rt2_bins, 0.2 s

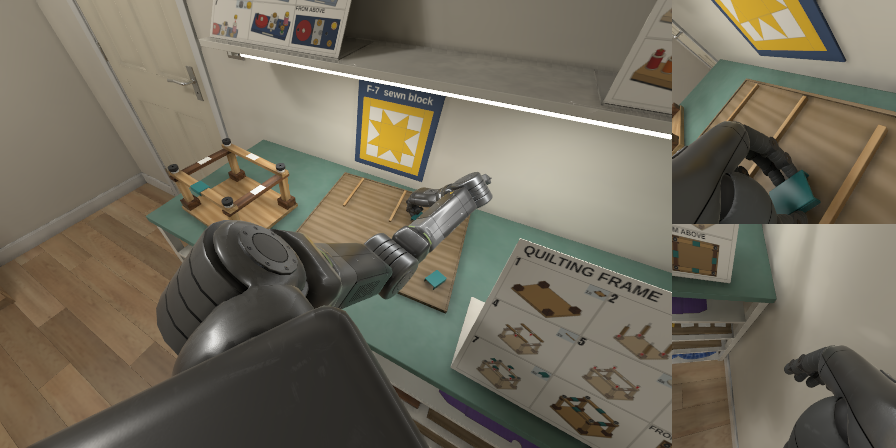R 278 -378 203, -25 5 -97, 95 -16 -26, 96, tips 15 -12 123, 21 106 124, 4 106 125, -13 107 122, -28 104 102. L 544 487 26, -1 9 -100, 14 -99 -9, 30, tips 15 -20 125, 24 -66 126, 6 -66 126, -10 -40 66, -21 -39 60. Base. Head 62 46. Camera 30 70 618, 32 62 -72, 88 -47 0

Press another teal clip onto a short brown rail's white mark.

0 128 128 128 128 128 128 0 128 128 128 128 128 128 128 128 128 128 128 128 128 128 128 128 128 128 128 128 128 219 129 118 126 127 131 127 128 132 126 128 128 126 128 128 126 128 128 128 128 128
